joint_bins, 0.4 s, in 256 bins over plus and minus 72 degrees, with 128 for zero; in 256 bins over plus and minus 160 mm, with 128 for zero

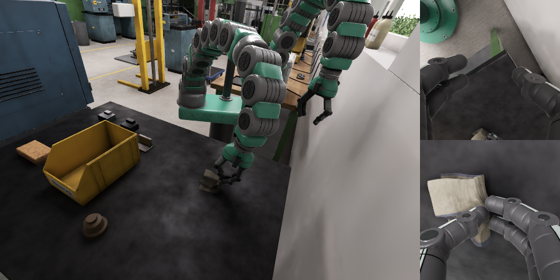R joints -12 17 -6 13 -2 28 -52, 676 -46 39, -6 -21 -98, 28 94 -22, 0, tips 0 -10 146, 12 3 146, -12 4 146. L joints -1 2 7 24 -14 26 -149, 488 257 201, 0 0 -100, 88 47 0, 46, tips 0 32 146, 12 -31 147, -12 -31 147. Camera 1111 -136 512, -80 5 -59, -2 99 10

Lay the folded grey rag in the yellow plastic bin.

130 125 129 128 127 130 125 0 128 128 128 128 128 128 128 128 128 128 128 128 128 128 128 128 94 128 128 128 128 128 128 128 128 128
